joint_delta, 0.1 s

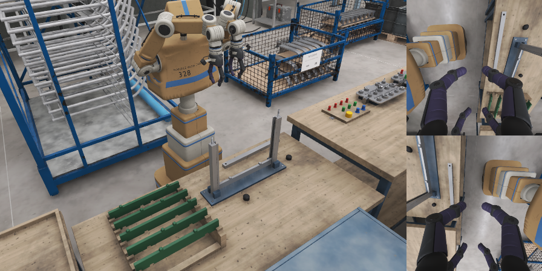R joints 149 -12 -131 70 -60 70 -12, 396 -66 1144, 0 0 -100, -100 0 0, 29, tips 0 -24 146, 0 22 147. L joints 149 -11 -131 70 -61 70 -12, 395 67 1144, 0 0 -100, 100 0 0, 29, tips 0 23 146, 0 -23 147. Torso joints 469. Base. Camera 1478 -909 1779, -68 47 -57, 59 80 -5

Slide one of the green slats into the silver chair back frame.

R515493484494518521506501t500500500i500500500 L514494486493512520500501t500500500i500500500 T484
